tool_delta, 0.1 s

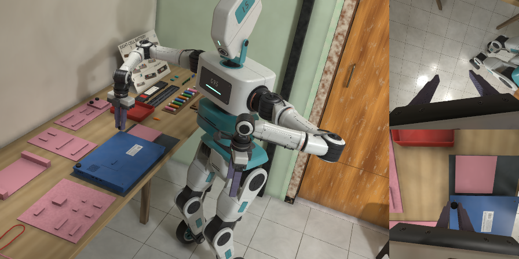R -239 1019 1667, 0 100 0, 85 0 -53, 21. L 244 919 1173, -1 100 1, -1 -1 100, 94. Base. Camera 1094, 6 51 86, 99 -12 0

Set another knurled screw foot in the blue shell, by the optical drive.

R500500504500500500489 L500500500 B500500500
